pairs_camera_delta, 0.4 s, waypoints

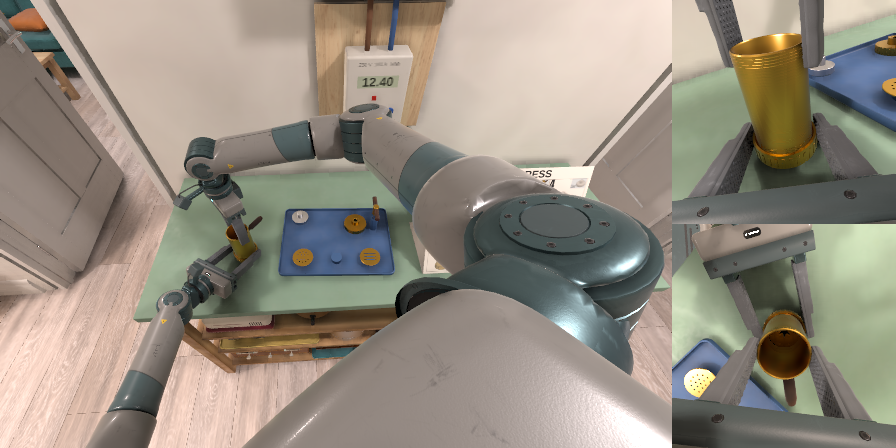R -274 22 818, 0 61 79, -65 -60 46, 62. L -273 76 893, 42 -48 77, 90 35 -27, 71. Base. Head -44 52. Camera 1610, 0 -61 -79

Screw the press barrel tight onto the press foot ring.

R: position x=-3 y=+2 z=-2 rotation rx=-0.1 ry=+0.0 rz=+0.0 grip=+18 | L: position x=+0 y=+0 z=+0 rotation rx=+0.1 ry=+0.0 rz=+0.0 grip=-10 | base forward=+0 left=+0 turn_left=+0.0
